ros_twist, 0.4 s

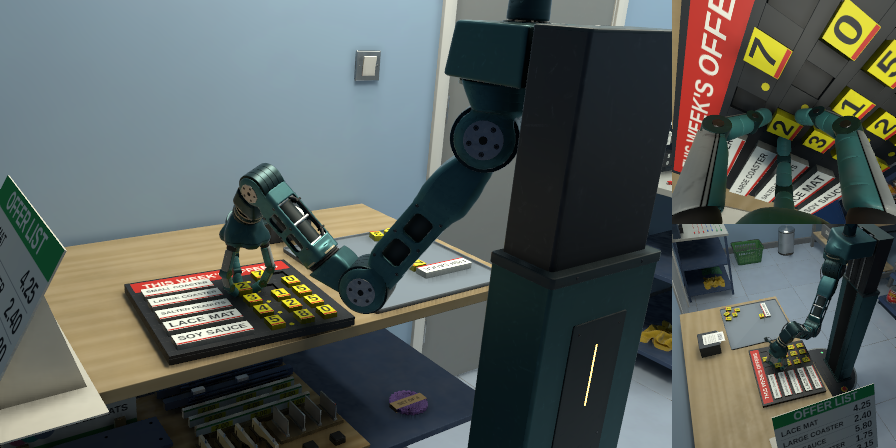R 467 242 815, 2 3 -100, -100 7 -2, 34, tips 0 -25 152, 21 12 152, -22 13 152. Base. Camera -674 781 1377, 79 -52 -32, -54 -84 5

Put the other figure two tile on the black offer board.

twist: {linear: {x: 0.000, y: 0.000, z: 0.034}, angular: {x: 0.00, y: 0.00, z: 0.00}}
gripper: {position: 0.041}
thumb: {thumb_x: 0.000, thumb_y: -0.003, thumb_z: 0.000}
index: {index_x: 0.003, index_y: 0.003, index_z: 0.000}
middle: {middle_x: -0.003, middle_y: 0.000, middle_z: 0.000}
cmd_vel: {linear: {x: 0.000, y: 0.000}, angular: {z: 0.000}}
